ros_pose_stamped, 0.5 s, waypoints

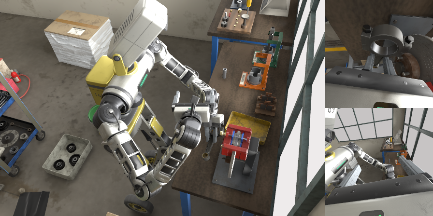R 363 -96 1250, -18 97 -18, 98 19 9, 110. L 420 -28 885, 20 -51 -83, 96 -8 27, 24. Base. Camera 550 -742 1989, -29 58 -76, 94 34 -10
right_pose: {position: {x: 0.3628, y: -0.0960, z: 1.2502}, orientation: {x: -0.464, y: -0.610, z: -0.434, w: 0.474}}
right_gripper: {position: 0.1100}
left_pose: {position: {x: 0.4195, y: -0.0276, z: 0.8849}, orientation: {x: 0.728, y: 0.623, z: -0.097, w: 0.271}}
left_gripper: {position: 0.0243}
base: {forward: 0.0000, left: 0.0000, turn_left: 0.000}

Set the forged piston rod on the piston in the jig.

right_pose: {position: {x: 0.3624, y: -0.0958, z: 1.2502}, orientation: {x: -0.464, y: -0.610, z: -0.433, w: 0.474}}
left_pose: {position: {x: 0.4650, y: 0.1265, z: 0.9433}, orientation: {x: 0.838, y: 0.453, z: 0.096, w: 0.287}}
left_gripper: {position: 0.0002}
